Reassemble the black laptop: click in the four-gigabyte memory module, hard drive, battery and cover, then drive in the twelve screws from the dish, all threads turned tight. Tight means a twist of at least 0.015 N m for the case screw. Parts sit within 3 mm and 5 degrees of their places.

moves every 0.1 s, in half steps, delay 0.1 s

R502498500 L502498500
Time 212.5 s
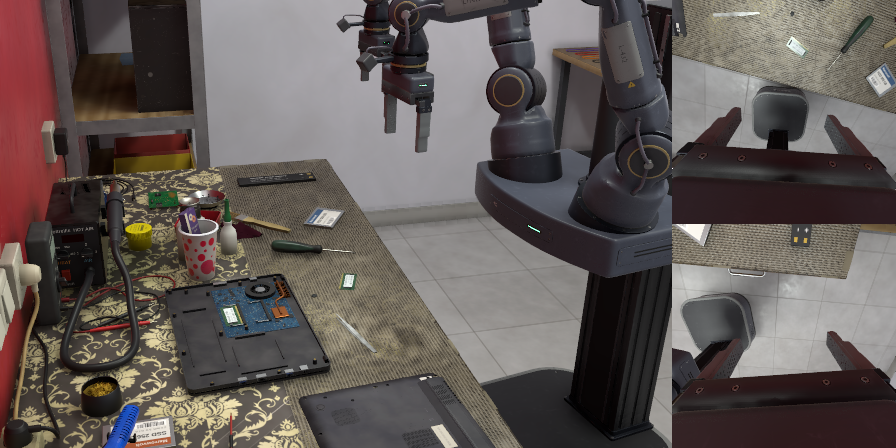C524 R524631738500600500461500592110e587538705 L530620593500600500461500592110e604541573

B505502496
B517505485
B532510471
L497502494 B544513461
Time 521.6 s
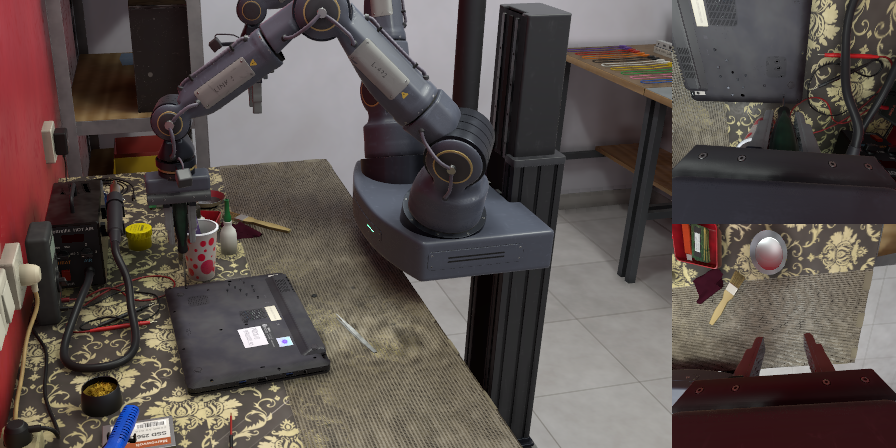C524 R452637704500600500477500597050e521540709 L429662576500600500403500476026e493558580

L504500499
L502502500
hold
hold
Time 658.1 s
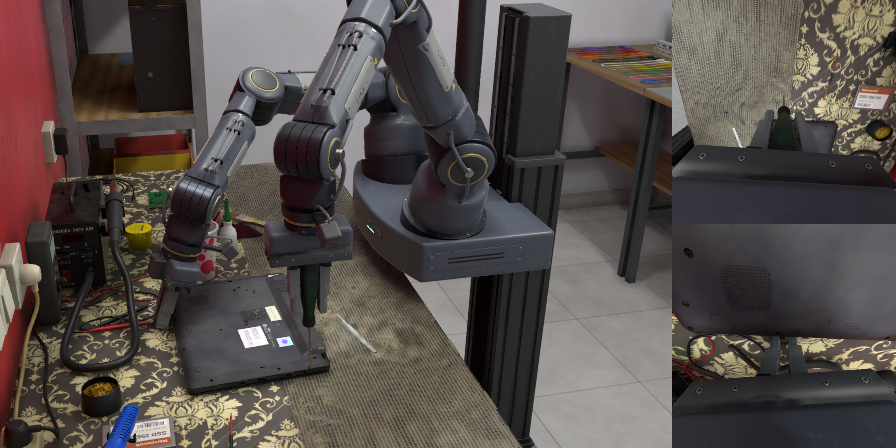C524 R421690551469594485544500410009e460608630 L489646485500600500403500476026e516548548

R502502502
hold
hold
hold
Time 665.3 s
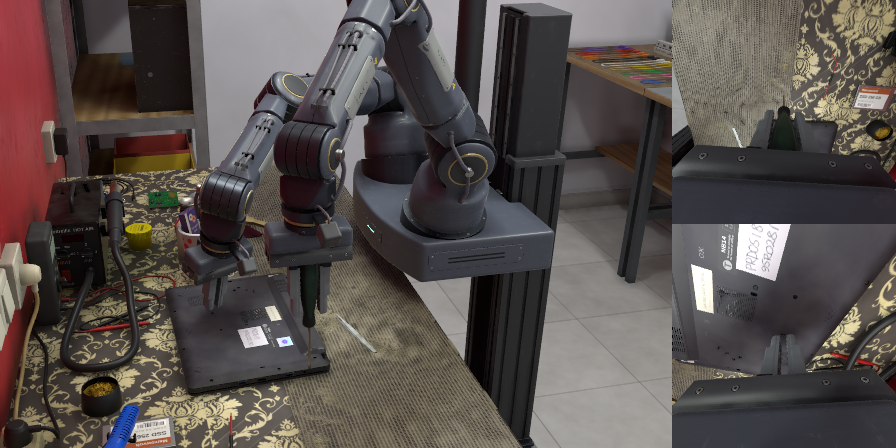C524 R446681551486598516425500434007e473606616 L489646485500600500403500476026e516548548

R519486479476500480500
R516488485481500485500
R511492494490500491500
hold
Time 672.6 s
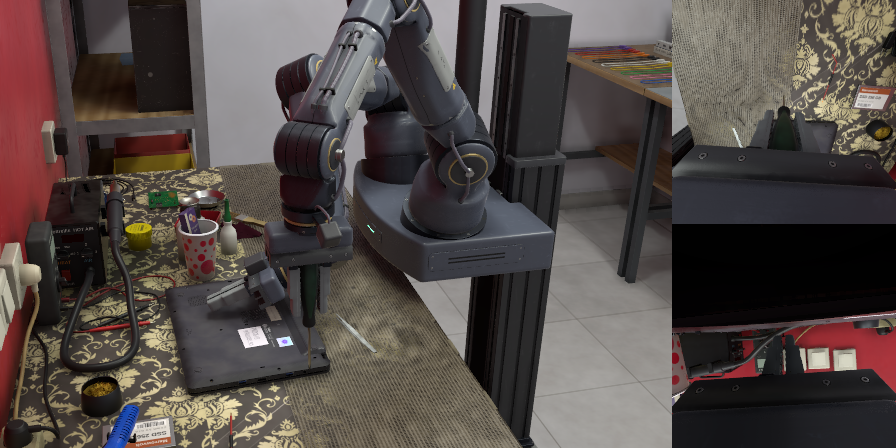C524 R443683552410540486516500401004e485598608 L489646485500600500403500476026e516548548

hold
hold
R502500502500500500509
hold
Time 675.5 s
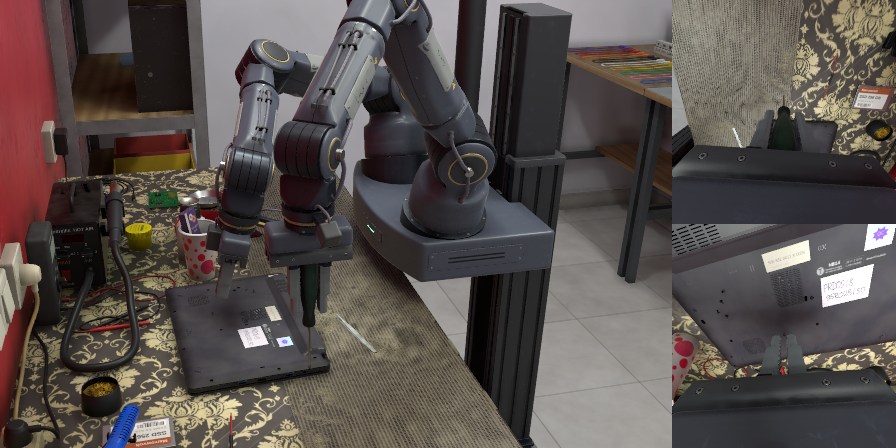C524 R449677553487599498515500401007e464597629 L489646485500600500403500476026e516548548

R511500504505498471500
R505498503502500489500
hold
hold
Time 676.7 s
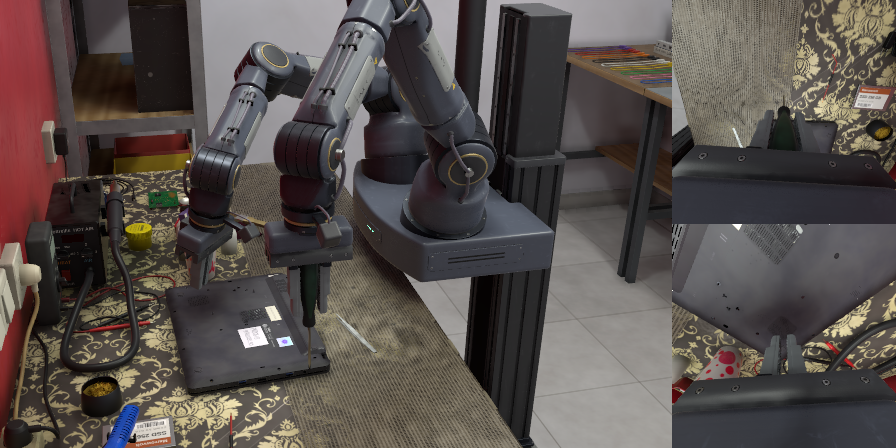C524 R434678566478596517446503416007e465596628 L489646485500600500403500476026e516548548

R454522542505538515500e494522499
R463528533501516508500
R477522522501506504500
hold
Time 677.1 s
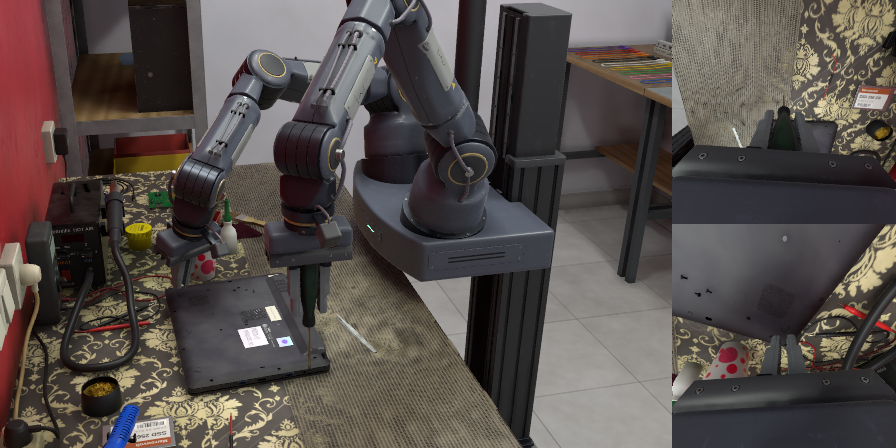C524 R426683572475594523431500427007e463600629 L489646485500600500403500476026e516548548

hold
hold
R500484502 L483502529e489500518
R503466504 L463508559e483496533
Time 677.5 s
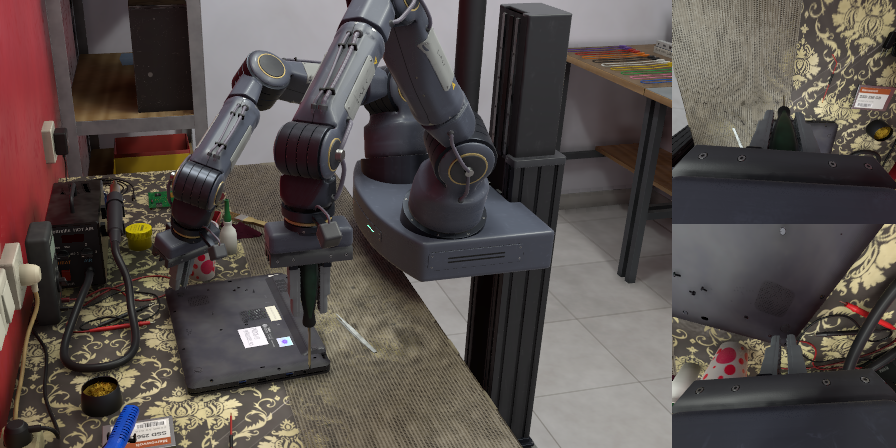C524 R426683572475594524431500427007e463600629 L489646485500600500403500476026e516548548

R505440507 L452510577e483494541
R514422510500500498500 L449510581
R537424518497500496500 L447512584
R561442528495500495500 L447512584
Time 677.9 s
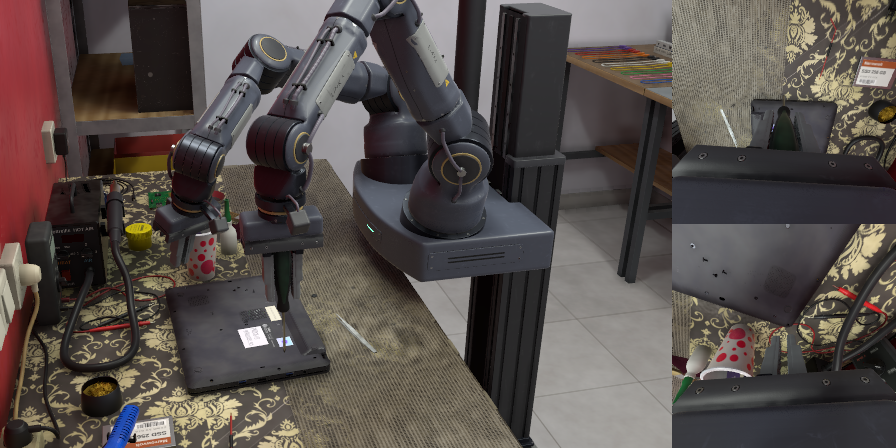C524 R429668574476594523432500427007e463589634 L476649504500600500403500476026e512546559

R580468540492500491500 L447512584
R591490550490500487500 L445512584
R593500560490500487500e489460571 L445512584
R592500566490502487500e490464575 L447510584500502500500
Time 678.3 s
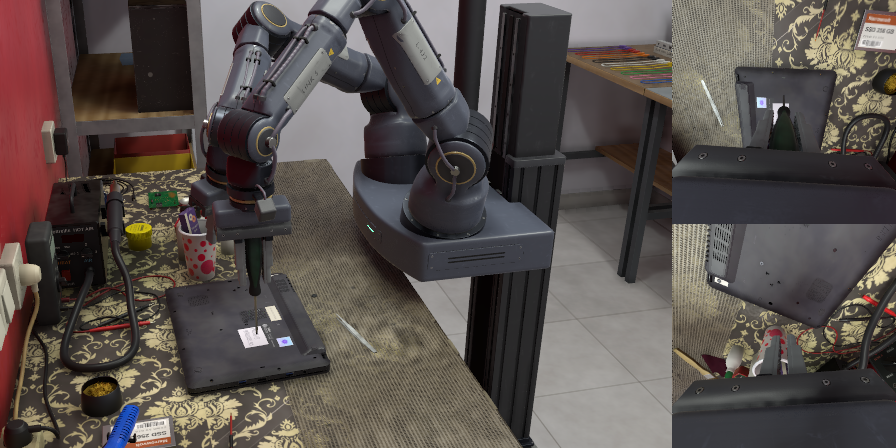C524 R448664584482597516432500427007e462577647 L464652522500600500403500476026e508547568

R587500573488502486500 L445510584
R581500576488500486500 L445512582
R575502583489500486500 L445514584
R569502588490500487500 L449512581
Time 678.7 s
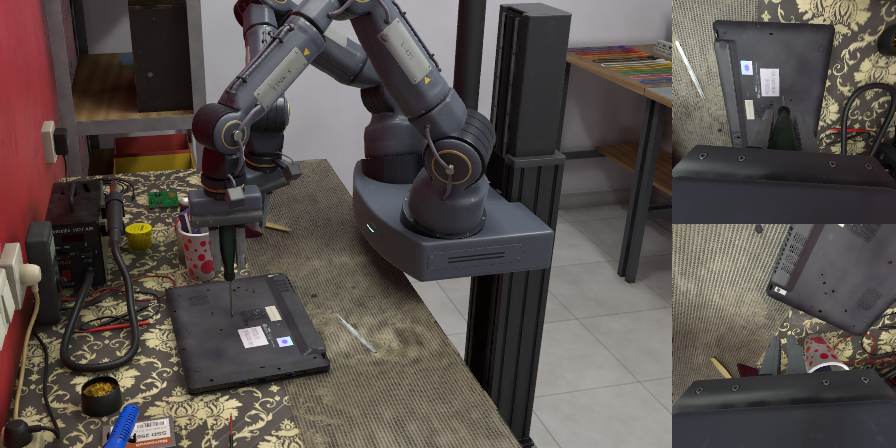C524 R465664600491599508432500427007e462569664 L452656540501600500403501477026e502550578

R566500590490500487500 L455508570
R561500589492500489500e514478587 L468506554
R551500577494502491500 L483504531
R540500560495500495500
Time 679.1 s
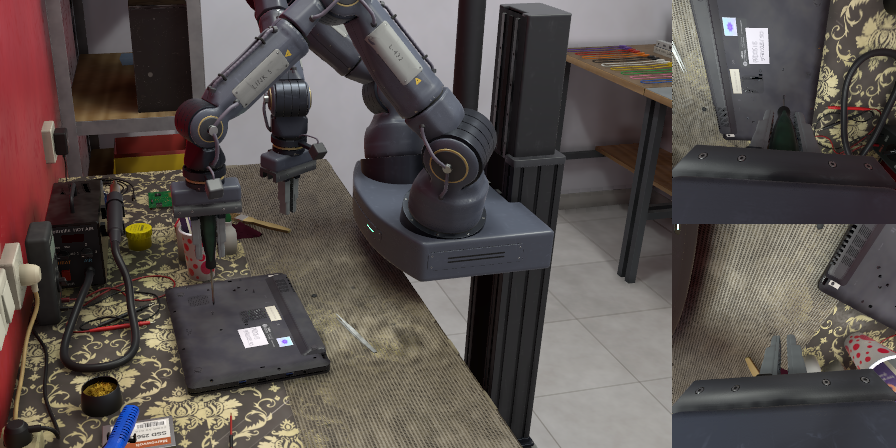C524 R478664619498600501432500427007e466563682 L445657552501600500403500477026e499553585

R524500535497500496500
hold
hold
hold
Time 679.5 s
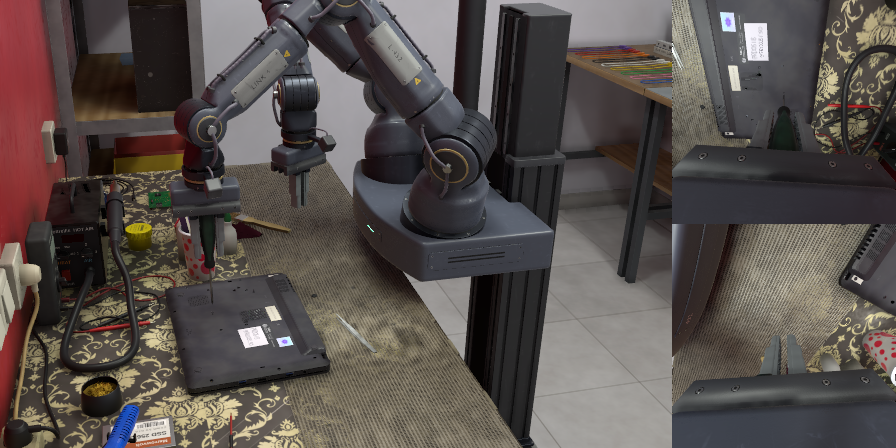C524 R480664623500600500432500427007e468561686 L445657552500600500403500477026e499553585

hold
hold
L502498498
R502500498
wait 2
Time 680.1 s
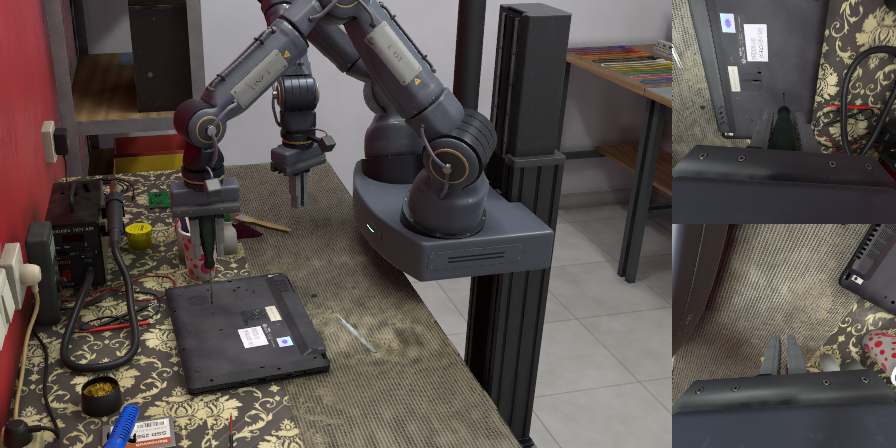C524 R480664623500600500432500427007e468561686 L445657551500600500403500477026e499553584

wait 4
L502506502
L503514504
L500514502
L500510502
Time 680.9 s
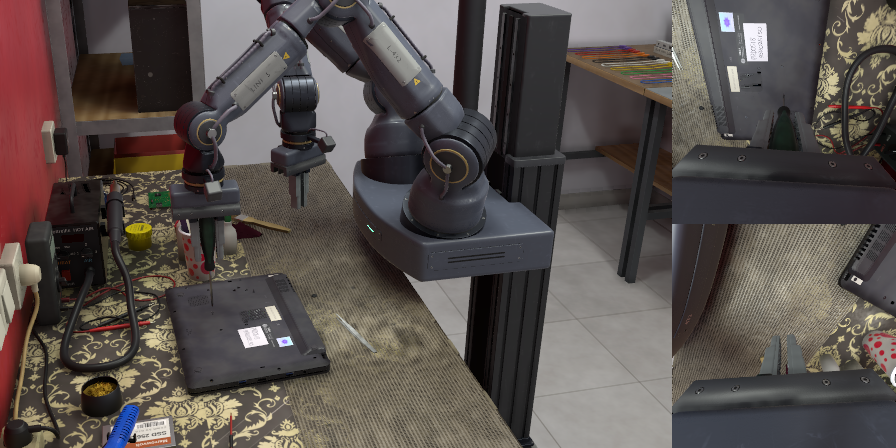C524 R480664623500600500432500427007e468561686 L445660552500600500403500477026e498554584

L502506500
hold
L502500502
hold
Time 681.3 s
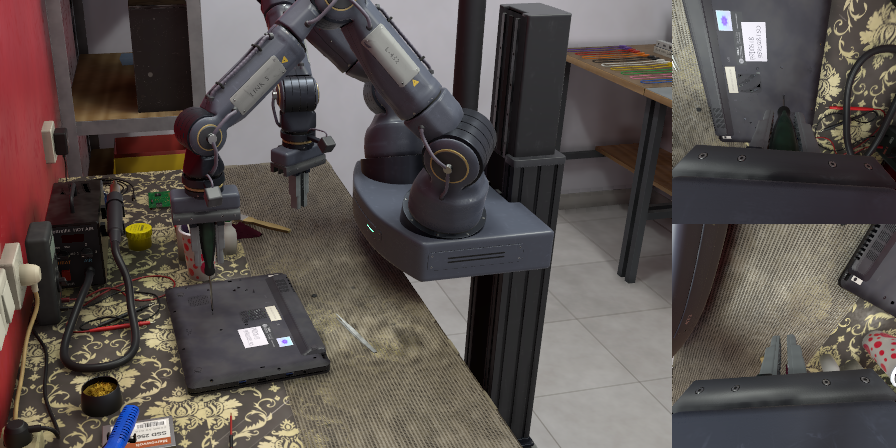C524 R480664623500600500432500427007e468561686 L444661552500600500403500477026e497554584

hold
L502498500
hold
L502500500
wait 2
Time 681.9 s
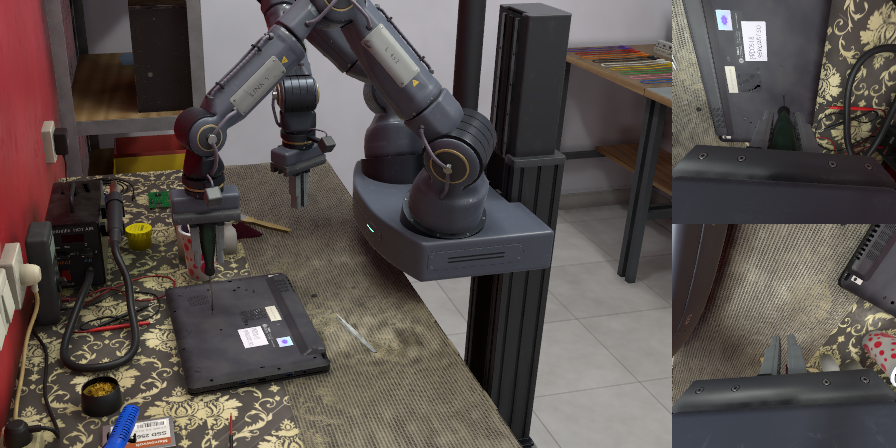C524 R480664623500600500432500427007e468561686 L444661552500600500403500477026e497554584

hold
hold
L500500502
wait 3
L502500500
hold
L502500500
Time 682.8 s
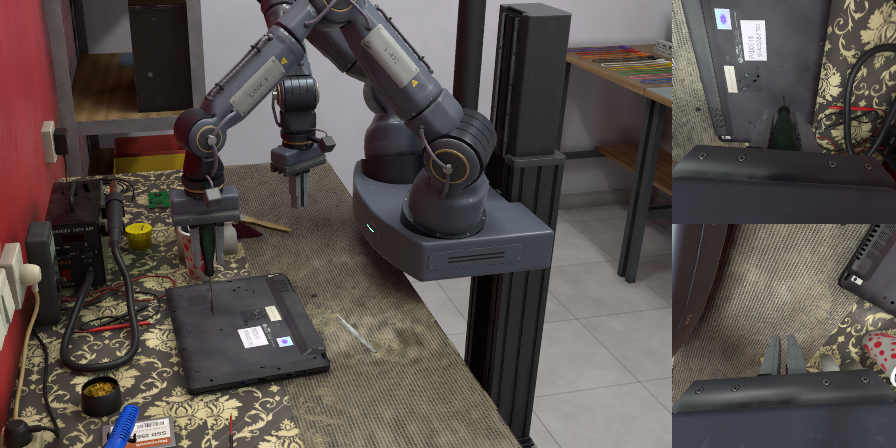C524 R480664623500600500432500427007e468561686 L444662552500600500403500477026e497555584

hold
hold
L502488500
L496478501e504498510
L465480508
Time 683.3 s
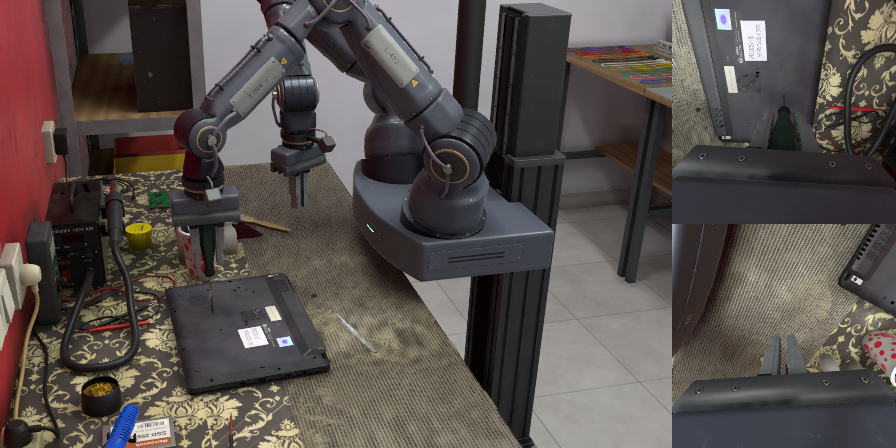C524 R480664623500600500432500427007e468561686 L444660552500600500403500477026e498554585

L431490513
L419496513
L433496511
L461496509
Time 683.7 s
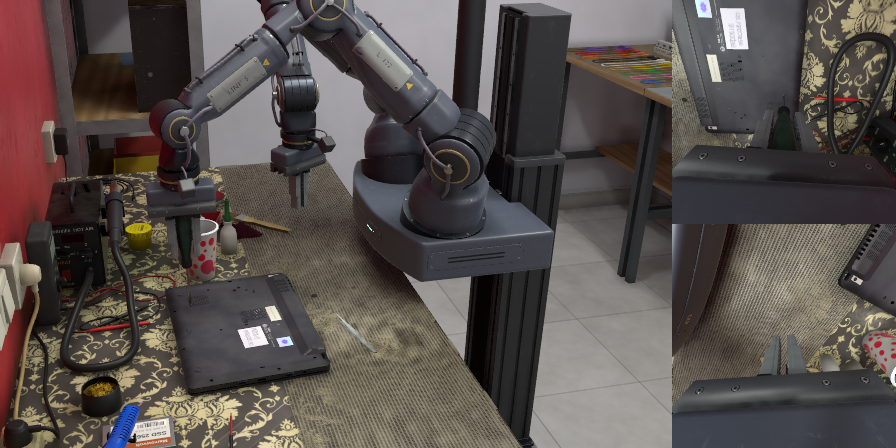C524 R480664623500600500432500427007e468561686 L432658554501600500403501477026e492560586

hold
hold
L502498500
hold
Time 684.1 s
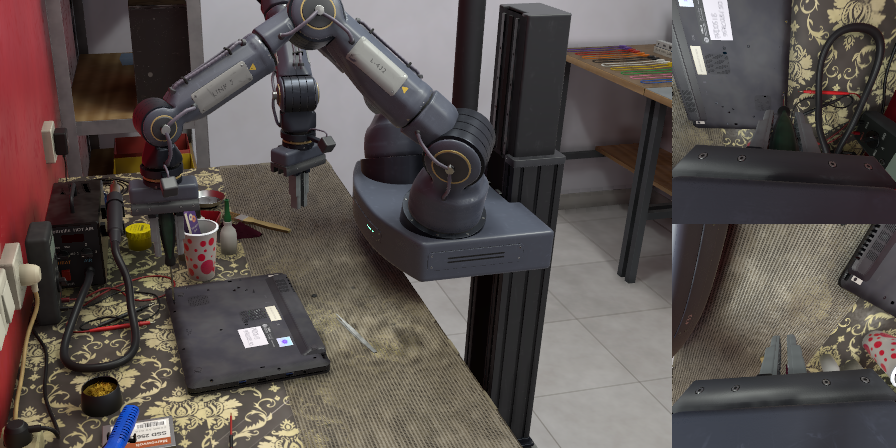C524 R480664623500600500432500427007e468561686 L427658555500600500403500477026e489563586

hold
hold
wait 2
L502508500
L502518500
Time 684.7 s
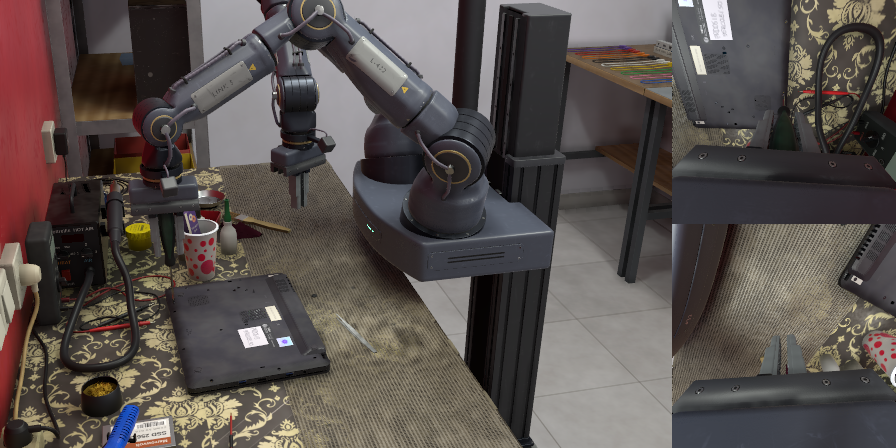C524 R480664623500600500432500427007e468561686 L427659555500600500403500477026e489563586

L502518500
L502510500
L502506500
hold
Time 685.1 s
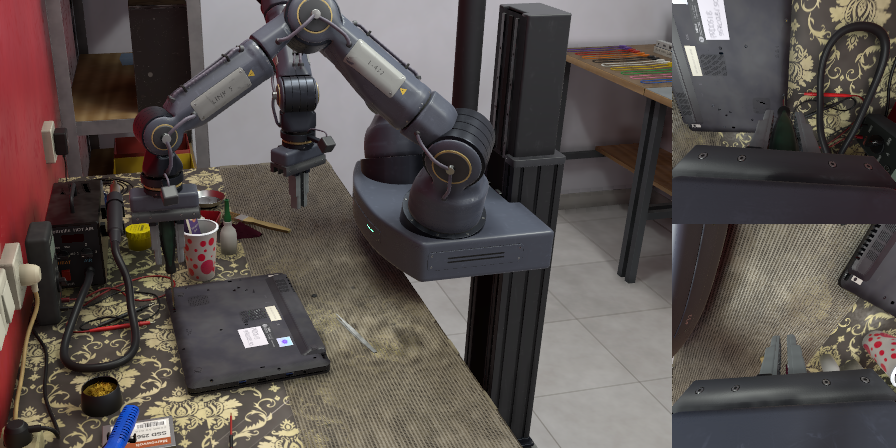C524 R480664623500600500432500427007e468561686 L427662555500600500403500477026e488564586

L502500502
hold
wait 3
L500498500
hold
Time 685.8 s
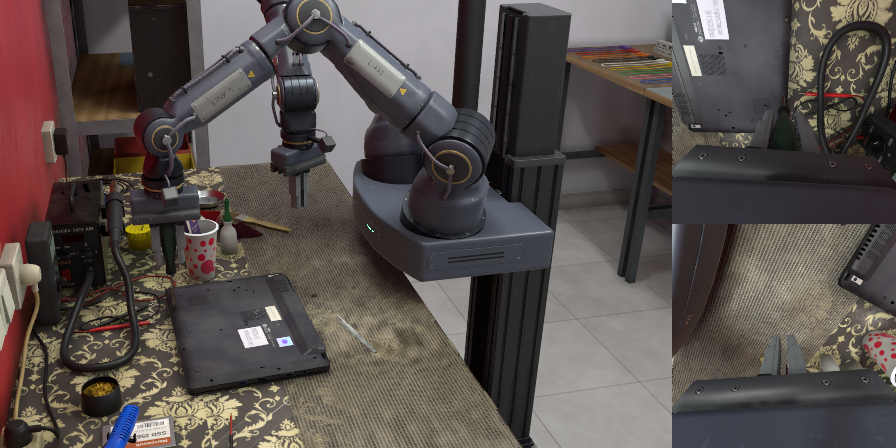C524 R480664623500600500432500427007e468561686 L427662555500600500403500477026e488565586

hold
hold
L502500502
hold
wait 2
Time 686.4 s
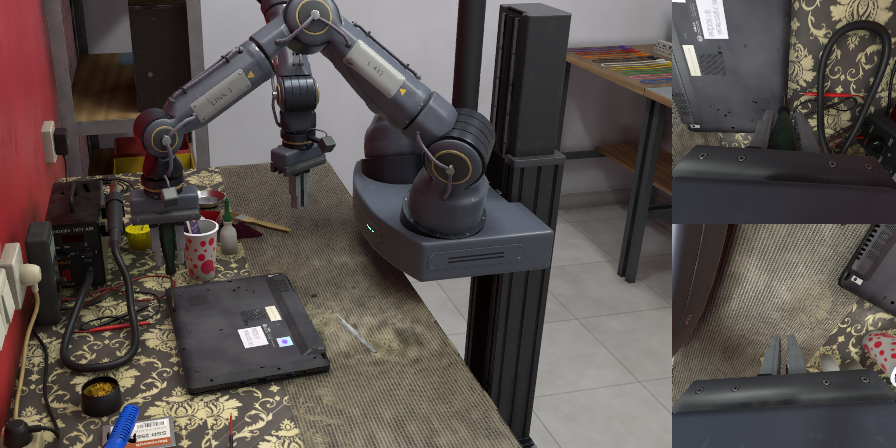C524 R480664623500600500432500427007e468561686 L427663555500600500403500477026e488565586

hold
L502500502
hold
hold
hold
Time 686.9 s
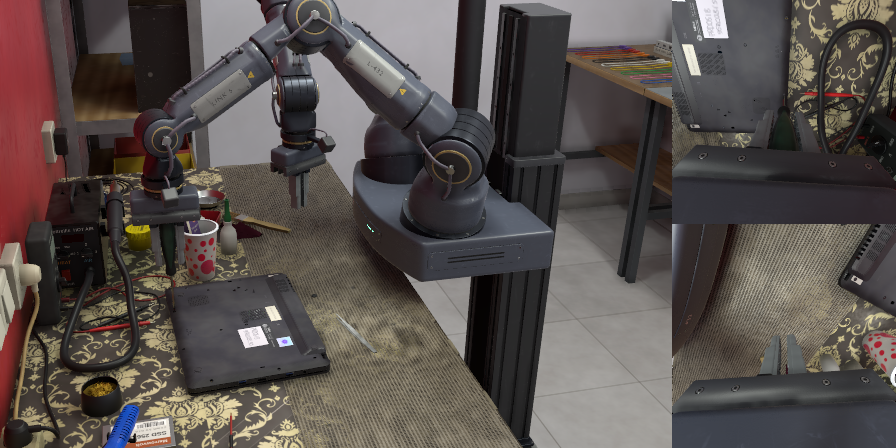C524 R480664623500600500432500427007e468561686 L427663555500600500403500477026e488565586

hold
L502498498
hold
hold
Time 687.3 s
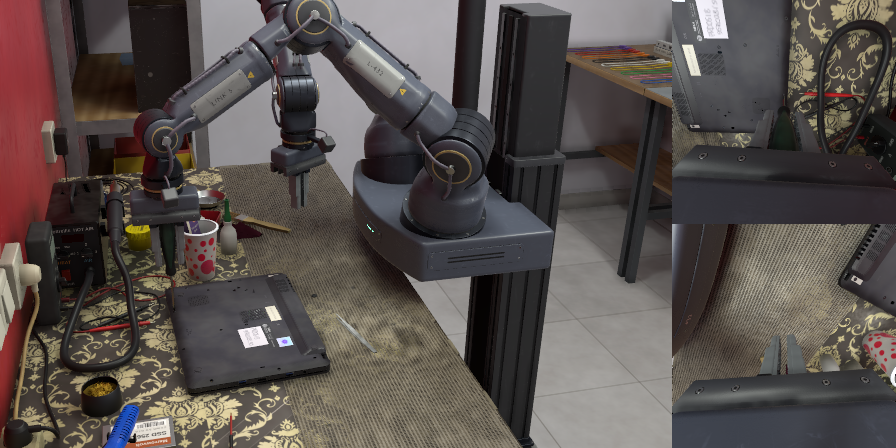C524 R480664623500600500432500427007e468561686 L427663555500600500403500477026e488565586

hold
hold
hold
hold
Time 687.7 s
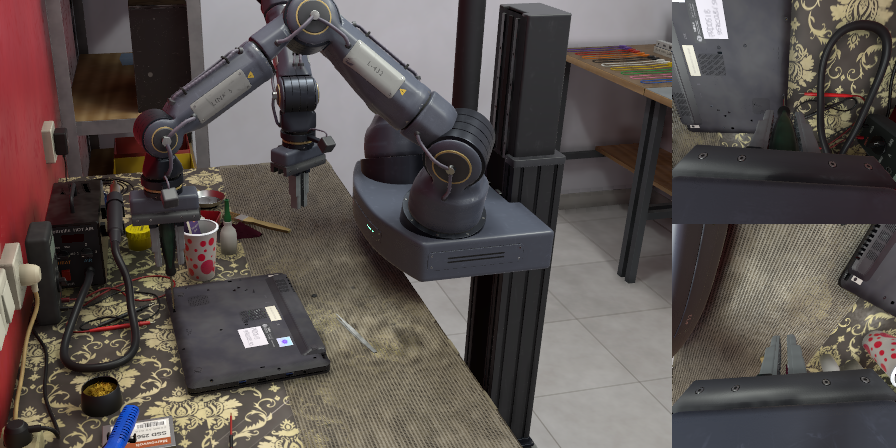C524 R480664623500600500432500427007e468561686 L427663555500600500403500477026e488565586

hold
hold
L502500500
hold
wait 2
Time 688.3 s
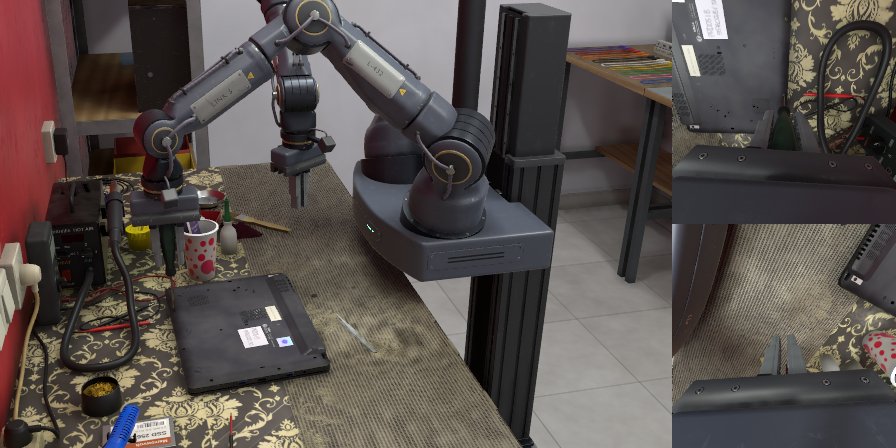C524 R480664623500600500432500427007e468561686 L427663555500600500403500477026e487565586

L502494502
L502490502
L502490500
hold
L500500500
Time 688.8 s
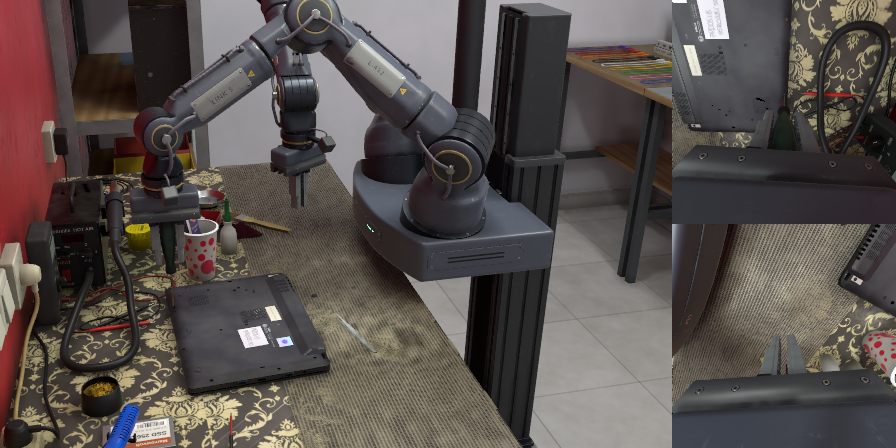C524 R480664623500600500432500427007e468561686 L427662555500600500403500477026e488564586

hold
L502502502
L502502502
L502504500
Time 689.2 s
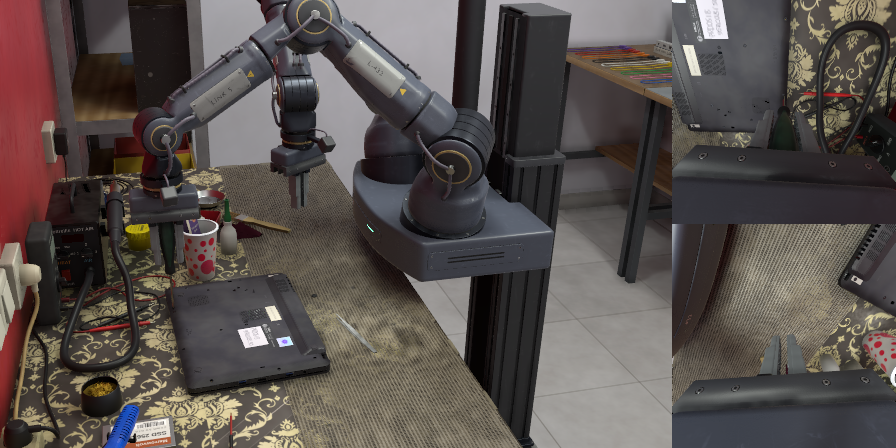C524 R480664623500600500432500427007e468561686 L427662555500600500403500477026e488565586

L502502500
hold
hold
L502498500
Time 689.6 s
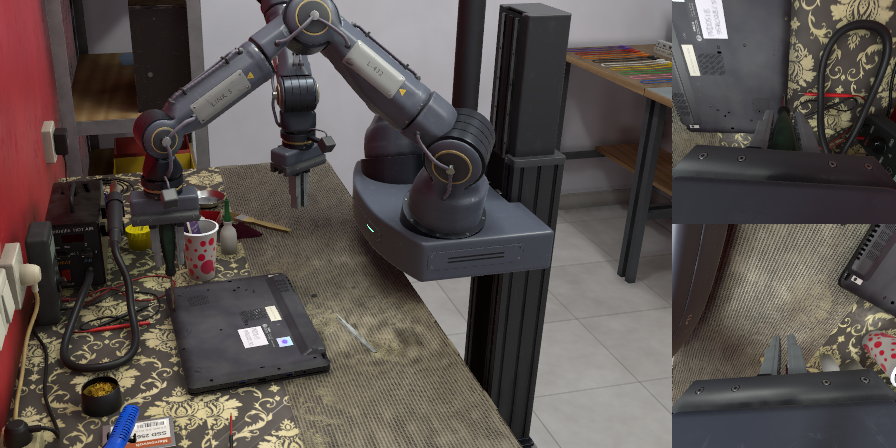C524 R480664623500600500432500427007e468561686 L427663555500600500403500477026e487565586

hold
hold
L502500500
L502502500
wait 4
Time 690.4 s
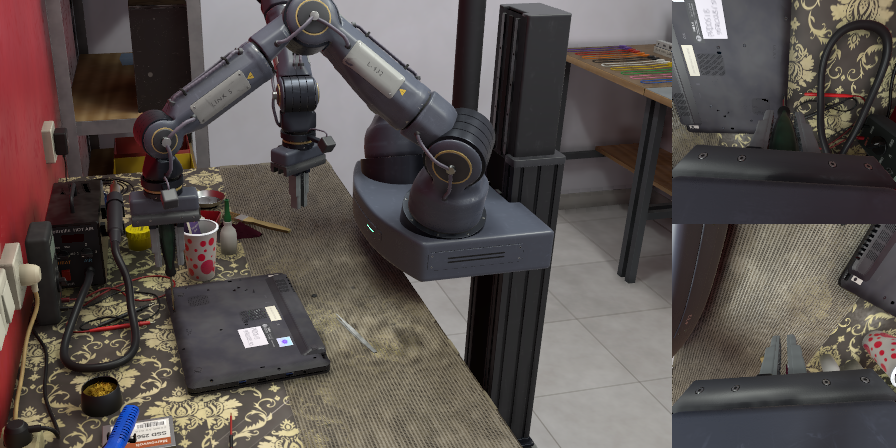C524 R480664623500600500432500427007e468561686 L427663555500600500403500477026e487565586

L502480500
L504462499
L504468499
hold
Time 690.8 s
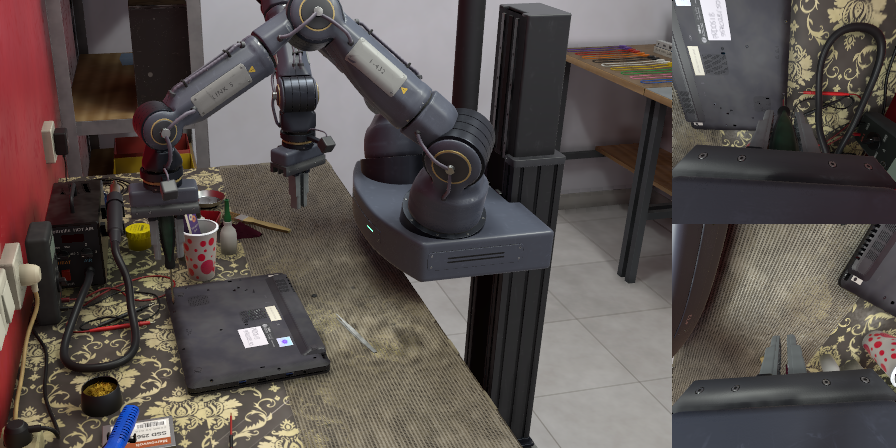C524 R480664623500600500432500427007e468561686 L427658555500600500403500477026e489563586

hold
hold
R495506485498526500505 L502484500
R489514467498552500500 L504466499
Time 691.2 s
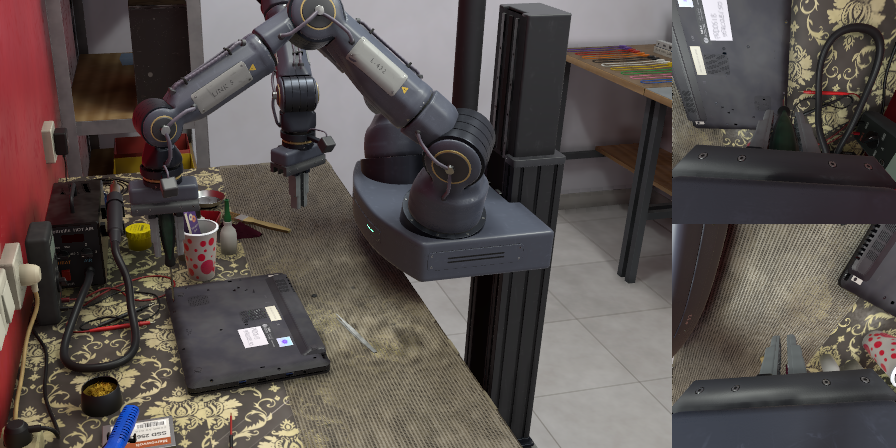C524 R480665622500600499426500433007e468561685 L427657555500600500403500477026e490562586

R487518456496564499500 L514448486
R484520452496572499500 L529438469
R484520452496574499500e491512455 L550454449
R482520452496574499497e491512455 L566476430
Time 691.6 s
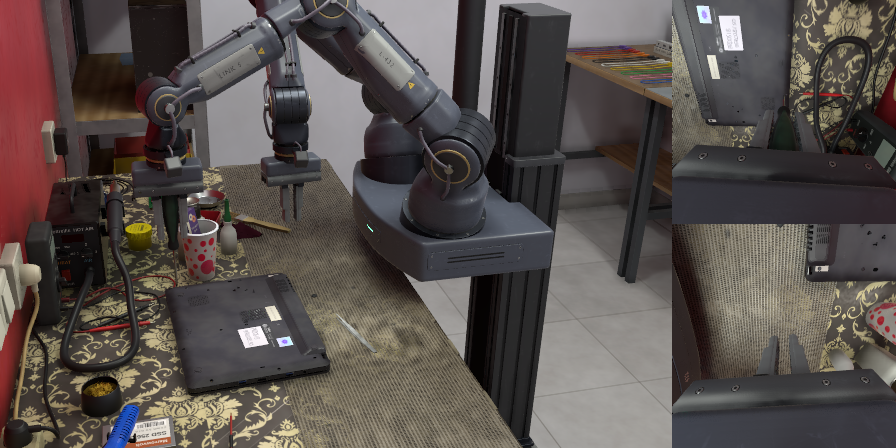C524 R476669612500600497403499478012e466563675 L433647548500600500403500477026e496555583

R482520454494574501500e496508454 L572494421
R482520454494574501500 L574498419
R483520458494572501500 L572498421e523484466
R483520458496574503500 L572498423
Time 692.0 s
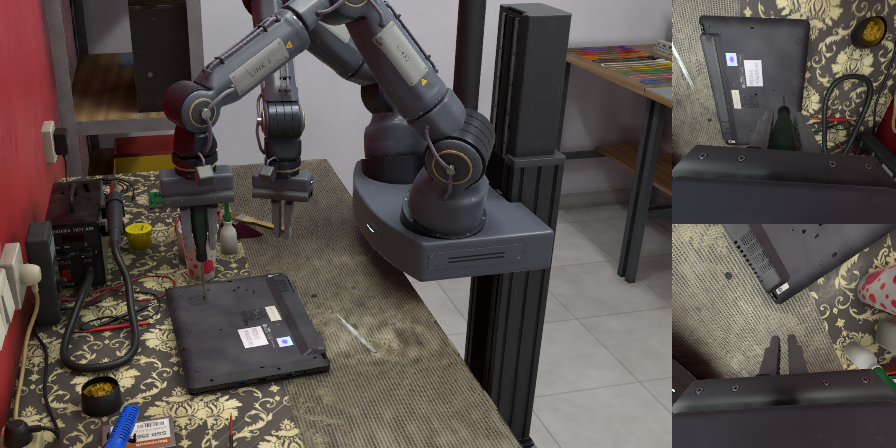C524 R472674602497600493405500532009e466564665 L448646531500600500403500477026e502550574

R483520460496576503500 L574498421
R483520460495574505500 L574498421
R483520460495572505500 L572498423
R483520458496570503500 L572498421
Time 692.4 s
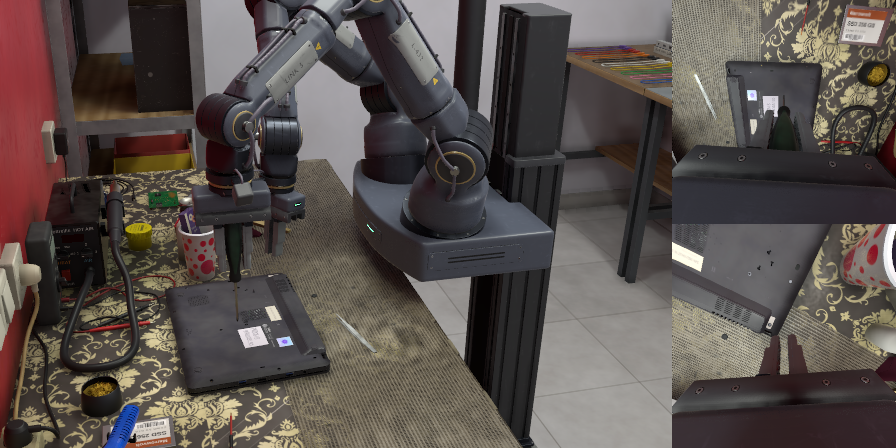C524 R468679593491599494436499577009e469565651 L464646514500600500403500477026e508547564

R480522453496554503500 L574498421
R480522451498532502500e495534456 L572498423
R487514468498514500500e492528475 L572498423
L569496426
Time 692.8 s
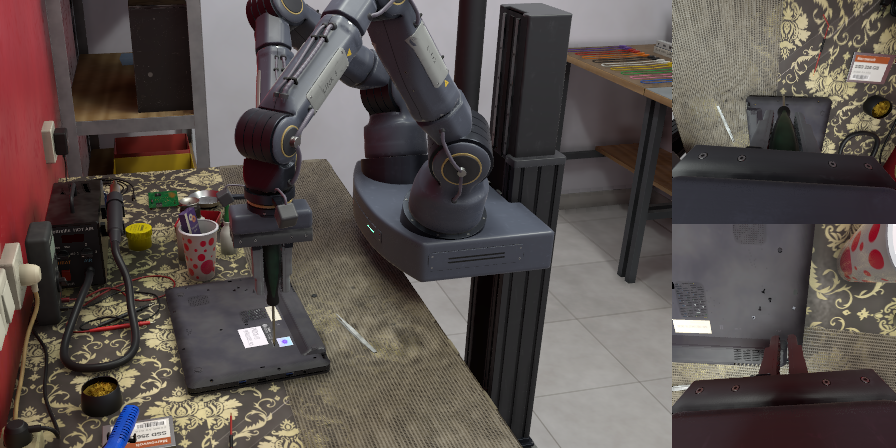C524 R464683583489599496460500592009e470570642 L479646496500600500403500477026e513547554

L563496437
L550496449
L528498471
hold
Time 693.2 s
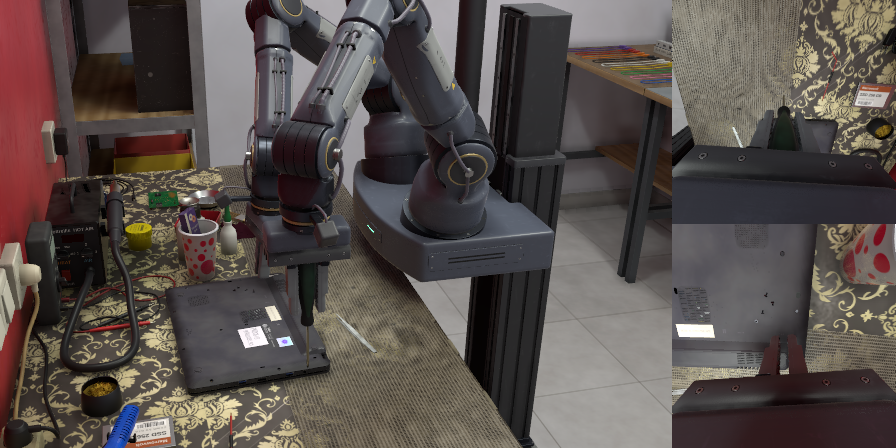C524 R464683583489599495460500592009e470570642 L489646485500600500403500477026e516548548

hold
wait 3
L501498504
hold
L501496504
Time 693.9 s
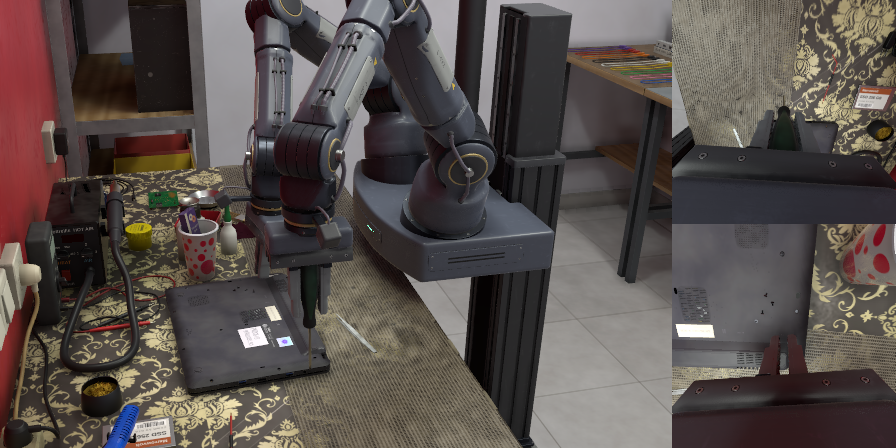C524 R464683583489599495460500592009e470570642 L489646485500600500403500477026e516548548

hold
hold
hold
R499498480
R497498458
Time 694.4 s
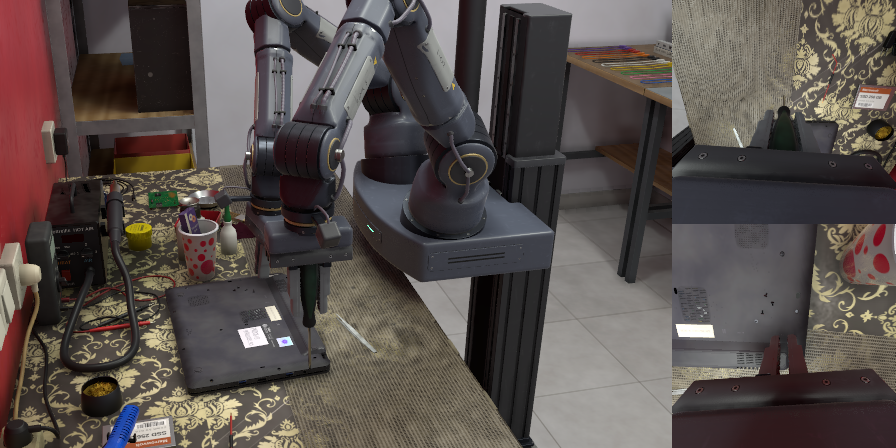C524 R463683582489599495460500592009e470571641 L489646485500600500403500477026e516548548

R498500452
R497500460
R498502476
R501506494
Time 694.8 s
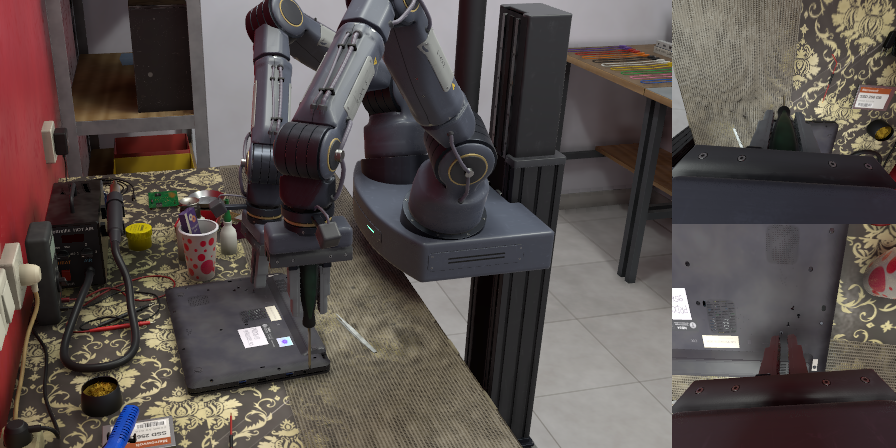C524 R463684573489599495460500592009e470575636 L489646485500600500403500477026e516548548

R502510500
R502512502
hold
R501504504
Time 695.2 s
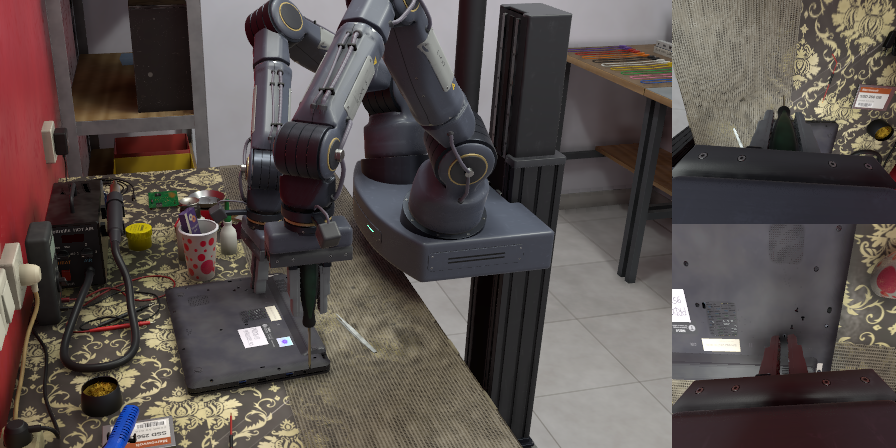C524 R463686573489599495460500592009e470576635 L489646485500600500403500477026e516548548

hold
R500502502
hold
hold
hold
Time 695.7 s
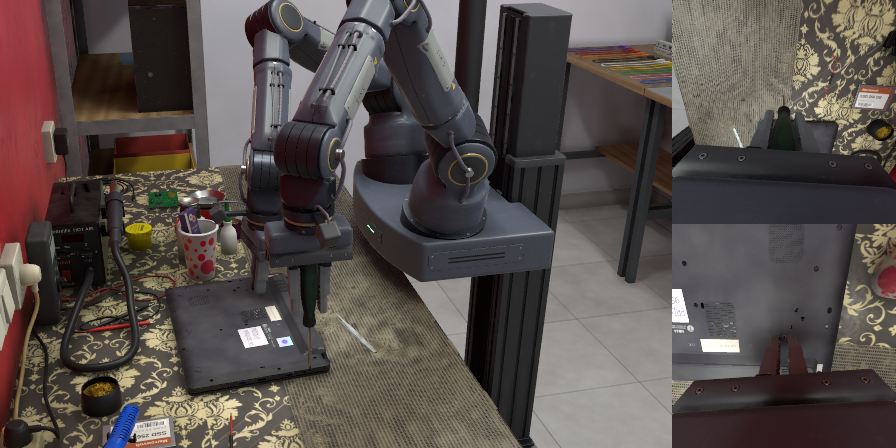C524 R463686573489599495460500592009e470576635 L489646485500600500403500477026e516548548

hold
R502500502
R503498504
hold
R500498502
